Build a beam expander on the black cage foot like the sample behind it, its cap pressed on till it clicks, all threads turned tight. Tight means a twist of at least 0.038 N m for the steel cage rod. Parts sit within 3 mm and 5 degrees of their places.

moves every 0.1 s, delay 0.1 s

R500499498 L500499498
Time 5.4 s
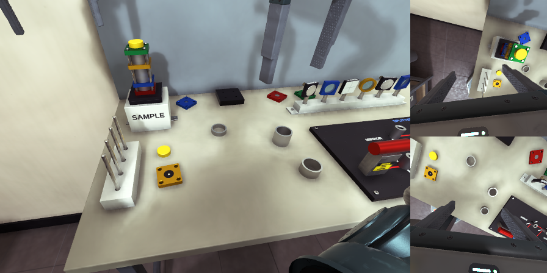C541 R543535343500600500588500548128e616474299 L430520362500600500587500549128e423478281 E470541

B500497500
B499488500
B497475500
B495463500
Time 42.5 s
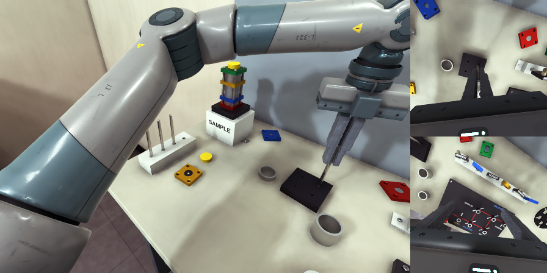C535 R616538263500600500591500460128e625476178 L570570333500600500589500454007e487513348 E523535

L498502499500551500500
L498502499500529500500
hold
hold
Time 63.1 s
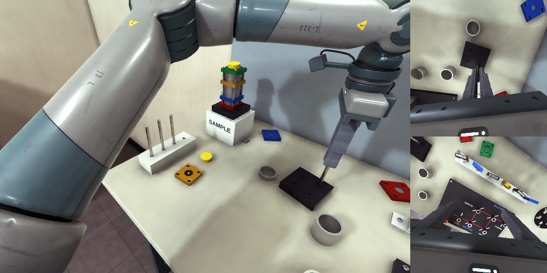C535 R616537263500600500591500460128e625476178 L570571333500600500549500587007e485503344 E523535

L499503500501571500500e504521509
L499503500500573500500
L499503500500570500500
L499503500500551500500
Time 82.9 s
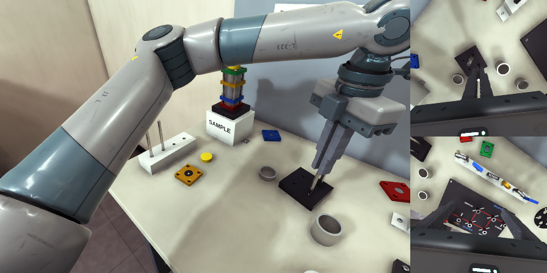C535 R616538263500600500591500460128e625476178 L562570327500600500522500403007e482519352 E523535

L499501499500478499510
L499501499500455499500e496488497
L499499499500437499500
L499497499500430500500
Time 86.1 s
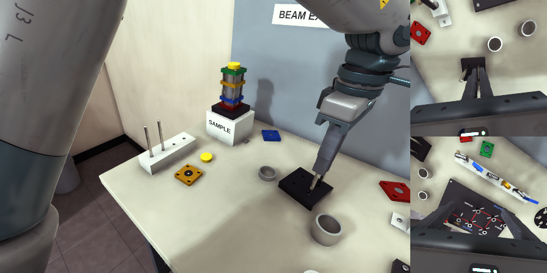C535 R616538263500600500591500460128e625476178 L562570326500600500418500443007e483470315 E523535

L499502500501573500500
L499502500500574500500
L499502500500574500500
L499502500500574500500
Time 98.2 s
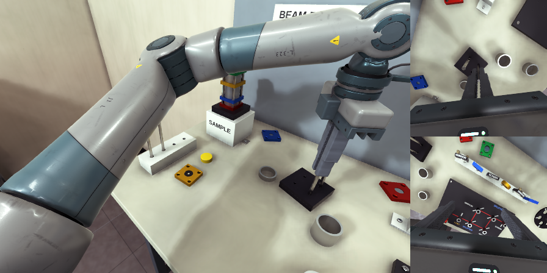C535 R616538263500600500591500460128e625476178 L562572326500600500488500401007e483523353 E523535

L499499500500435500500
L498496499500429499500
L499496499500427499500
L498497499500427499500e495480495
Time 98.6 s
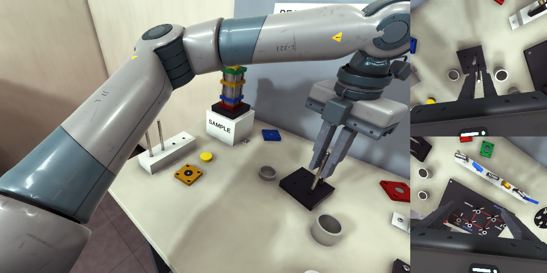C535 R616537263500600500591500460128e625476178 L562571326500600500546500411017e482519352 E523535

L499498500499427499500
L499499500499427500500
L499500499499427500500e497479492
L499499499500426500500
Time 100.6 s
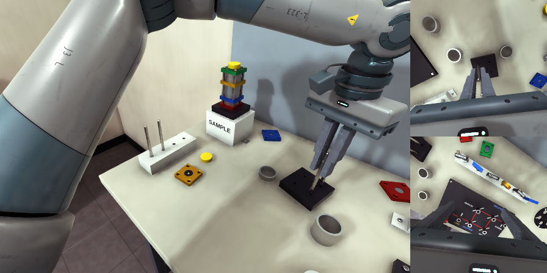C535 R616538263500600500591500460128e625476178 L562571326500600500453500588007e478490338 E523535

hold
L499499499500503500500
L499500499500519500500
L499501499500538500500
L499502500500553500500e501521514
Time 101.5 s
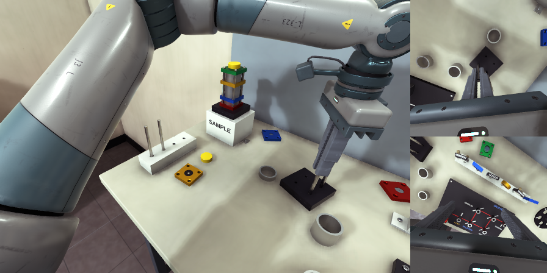C535 R616537263500600500591500460128e625476178 L562571326500600500526500596008e478497343 E523535

hold
L499503500500510500500
hold
hold
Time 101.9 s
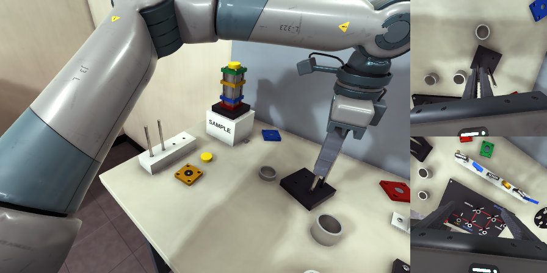C535 R616537263500600500591500460128e625476178 L562571327500600500553500585007e479501346 E523535

hold
L499503500501523500500
L499503500501546500500e503515507
L499503500501564500500
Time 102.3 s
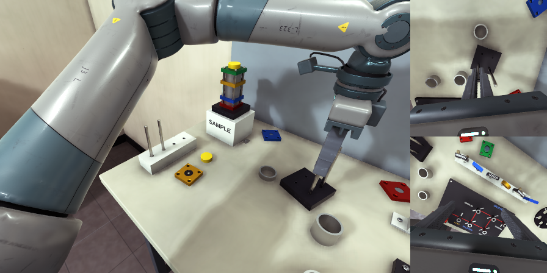C535 R616537263500600500591500460128e625476178 L562571327500600500562500578007e479502346 E523535

L499503500501571500500
L499503500501573500500
L499503500500570500500e505522509
L499503499500551500500
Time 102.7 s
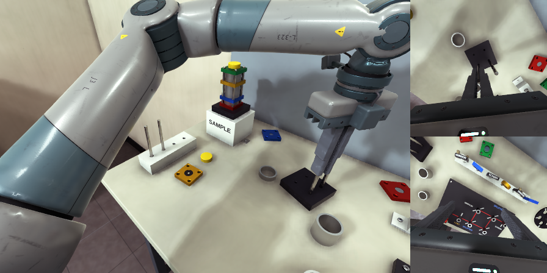C535 R616537263500600500591500460128e625476178 L562571327500600500599500512008e480509349 E523535

hold
hold
hold
hold
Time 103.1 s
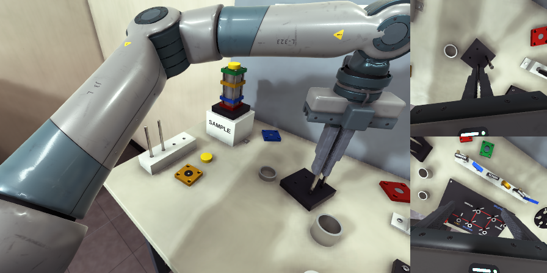C535 R616538263500600500591500460128e625476178 L562572327500600500598500478007e480512350 E523535

hold
L499502499500501500513
hold
hold
hold
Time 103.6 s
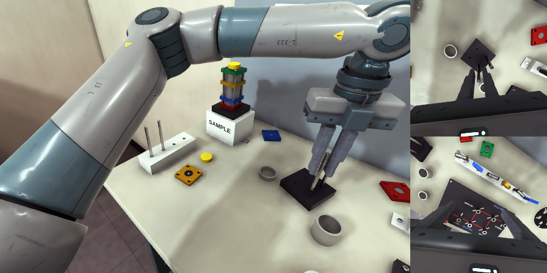C535 R616538263500600500591500460128e625476178 L562572326500600500597500478020e481512350 E523535

L498492499500501499500
L498481500500502499500
L498464500500504500500
L499449500500506500500
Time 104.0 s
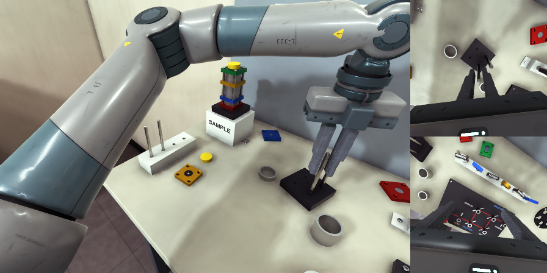C535 R616538263500600500591500460128e625476178 L562571326500600500597500476020e480512350 E523535

L492443502501508500500
L478446506501510500500e482475493
L461460513500510500503e465479500
L447476520500510500500e450490508
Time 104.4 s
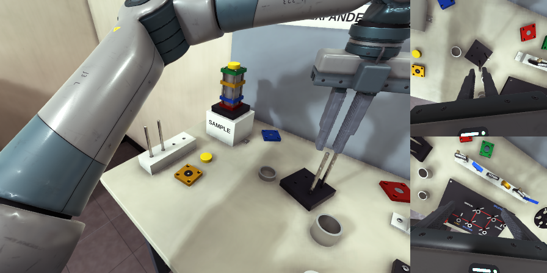C535 R616538263500600500591500460128e624476178 L560554327500600500595500468020e478504347 E523535

L439490524500510500500e440494510
L435497525500509500500e435495508
L434499525500509500500e435499507
L434499524500509501500e437507507
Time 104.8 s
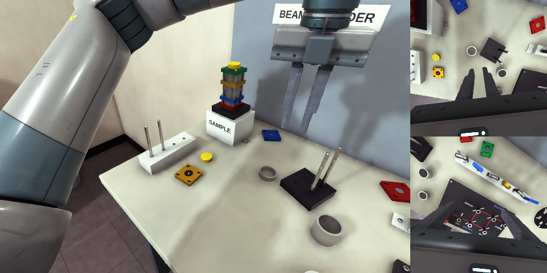C535 R616538263500600500591500460128e625476178 L542548335501600500591500458023e460500350 E523535

L434499524500509501500e438511505
L434499525500509501500e437505498
L434499525500509500500e436505495
L434499524500509500500e438507493
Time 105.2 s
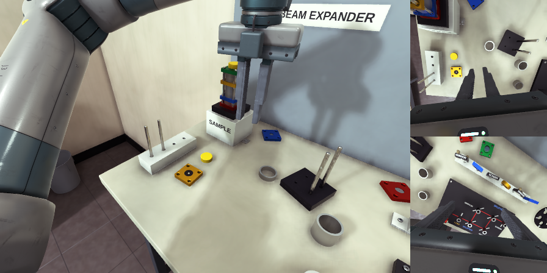C535 R616537263500600500591500460128e625476178 L521548343500600500586500449023e439502351 E523535

L434500524500509501500e439506489
L434500525500508501500e442508487
L434500525500508501500e444512487
L435499525500509500500e446512484
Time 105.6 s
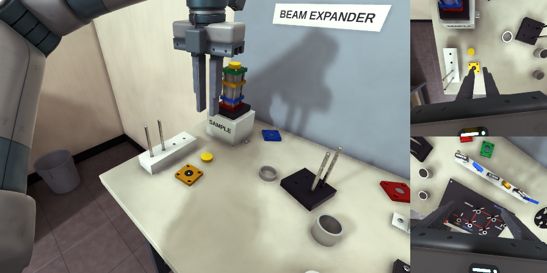C535 R616537263500600500591500460128e625476178 L500548352500600500580500440023e418504348 E523535

L436503524500509500500e449513483
L439510523501509501500e452517484
L450518518501507501500e461521488
L467525512e473521494
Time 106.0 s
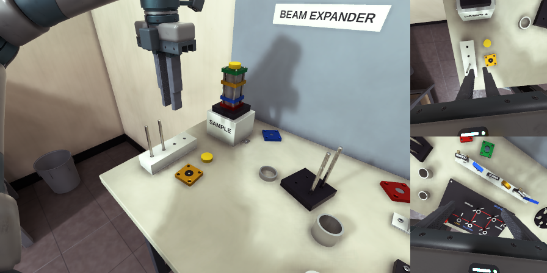C535 R616538263500600500591500460128e625476178 L479549360501600500574499432023e400509343 E523535

L483523506
L493514502
hold
hold
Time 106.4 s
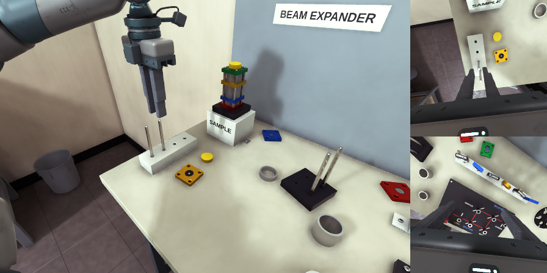C535 R616538263500600500591500460128e625476178 L471557364500600500571500430023e393514342 E523535

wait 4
L501499499
hold
hold
hold
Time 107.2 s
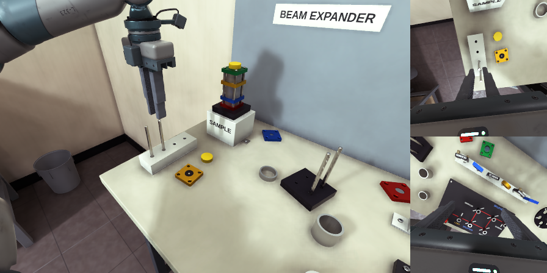C535 R616538263500600500591500460128e625476178 L471557364500600500571500430023e393515342 E523535

L501510499
L501521499
L501533499
L500537500
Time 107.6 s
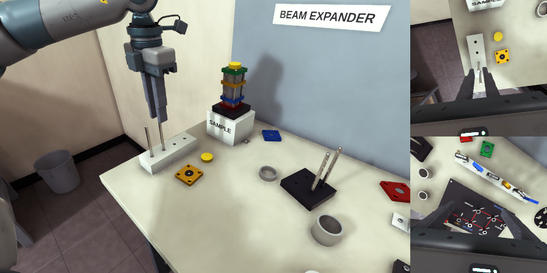C535 R616538263500600500591500460128e625476178 L471561364500600500571500430023e392516342 E523535

L500534500e495514502
L500526499
L500515499
hold
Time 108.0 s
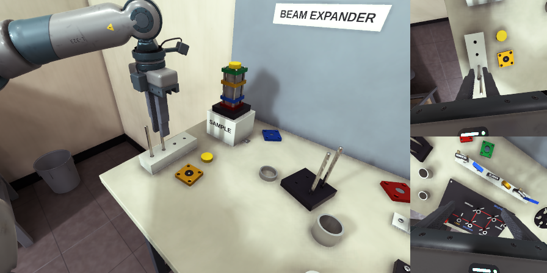C535 R616537263500600500591500460128e625476178 L471572364500600500571500430023e391521343 E523535

hold
L499500499500500500477
hold
hold
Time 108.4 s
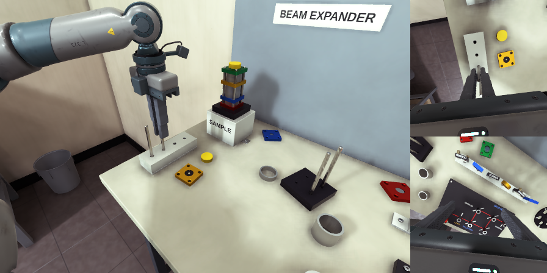C535 R616537263500600500591500460128e625476178 L471573364500600500571500430007e390521343 E523535

L500499499
L500497499
L500487499
L500475499
L500462499500496500500
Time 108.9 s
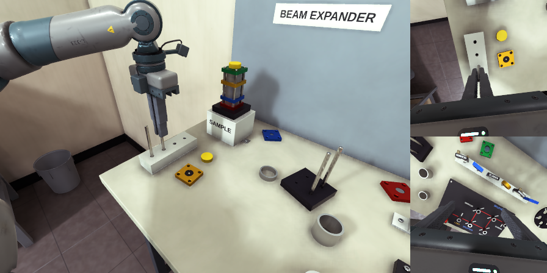C535 R616537263500600500591500460128e625476178 L471571364500600500571500430007e391521343 E523535

L500454499500492500500e507478496
L502447498500486500500e512472496
L507444497500481500500e516468496
L516449494500477500500e522468498
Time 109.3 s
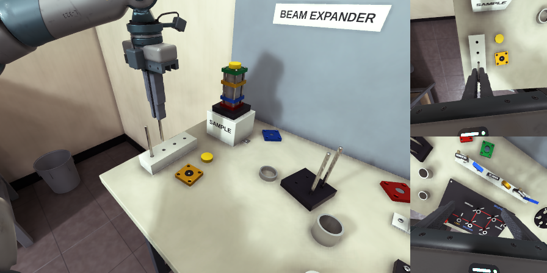C535 R616537263500600500591500460128e625476178 L472556364500600500578500437007e393515342 E523535

L526458492500476500500e527463496
L539471489500476500500e534460496
L549481487500476500500e541462498
L558490485500475500500e547467502
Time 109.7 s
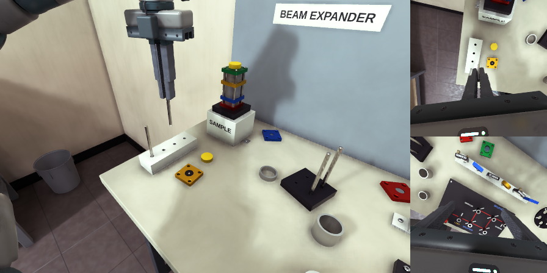C535 R616537263500600500591500460128e625476178 L481543361500600500592500461007e401503341 E523535

L563495484500475499500e551472504
L565498484500475499500e555475504
L566499483500476499500e557477502
L566500483500476499500e559479500
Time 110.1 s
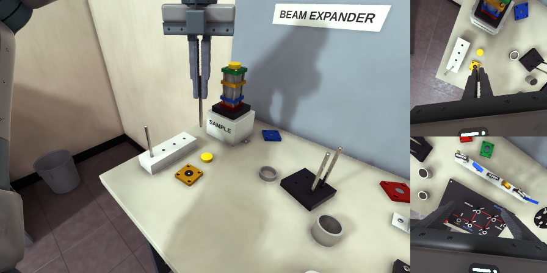C535 R616538263500600500591500460128e625476178 L501542357500600500599500488007e417492341 E523535

L566499482500476499500e560480498
L566499483501476499500e562482495
L566499483501476499500e563484493
L566500483501475499500e564486490
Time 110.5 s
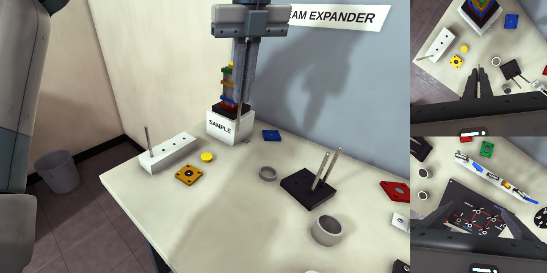C535 R616538263500600500591500460128e625476178 L523542351499600500599501516007e437485340 E523535

L566499483500475499500
L565499483500475499500
L564500484500476499500
L559505484500476499500
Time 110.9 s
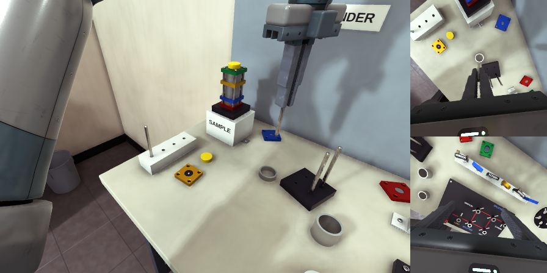C535 R616538263500600500591500460128e625476178 L545542345499600500590501543007e458481336 E523535

L553512486500476499500
L542523489500476499500
L531531492500477499500
L519534495501480499500
